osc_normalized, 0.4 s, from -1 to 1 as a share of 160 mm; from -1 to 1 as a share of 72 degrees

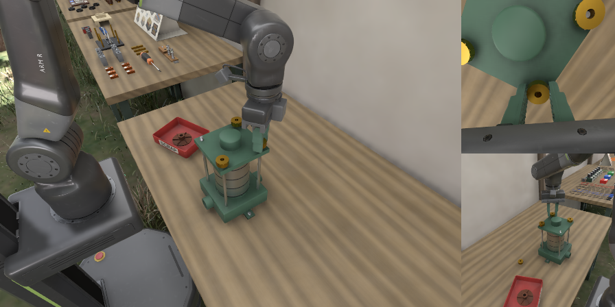R 473 -225 216, 0 0 -100, 81 59 0, 27. Camera 206 -574 604, 34 63 -70, 86 -51 -4

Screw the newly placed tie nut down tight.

[0.000, 0.001, 0.000, -0.001, 0.000, -0.714, 1.00]
